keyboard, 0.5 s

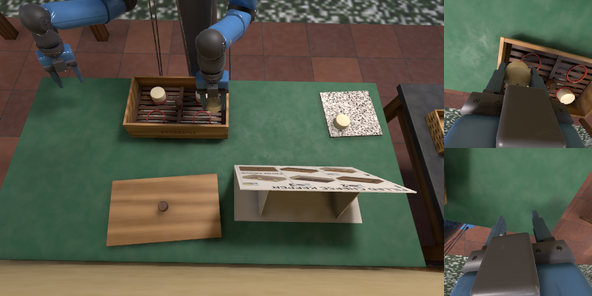R -527 714 560, -9 98 -15, -87 -15 -47, 56. L -22 702 456, 1 99 -17, -100 1 -3, 52. Base. Camera 847, 1 92 39, 100 -1 0

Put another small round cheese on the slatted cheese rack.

L> a39 f14 w3 e2 x4
